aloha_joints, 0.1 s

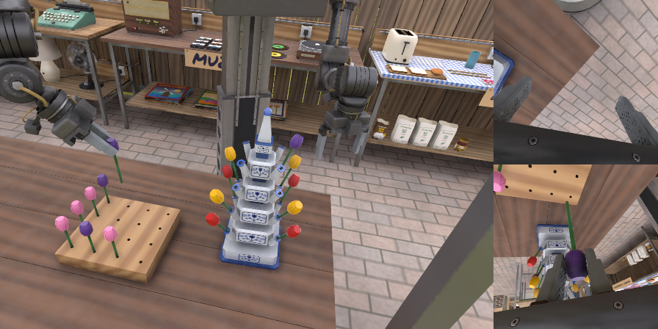R joints 85 71 -122 83 -44 40 17, 415 -475 291, -2 61 -79, -100 -1 2, 26. L joints 10 -3 -20 104 0 -114 20, 439 125 223, 0 0 -100, 0 100 0, 110. Torso joints 934. Camera 1062 -361 691, -76 26 -59, 27 96 7
[0.171, -0.060, -0.349, 1.812, 0.005, -1.993, 0.349, 1.00, 1.479, 1.233, -2.127, 1.443, -0.770, 0.692, 0.295, 0.23, 0.934]

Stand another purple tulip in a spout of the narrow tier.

[0.171, -0.060, -0.347, 1.811, 0.006, -1.993, 0.347, 1.00, 1.518, 1.125, -2.082, 1.435, -0.861, 0.709, 0.420, 0.18, 0.934]
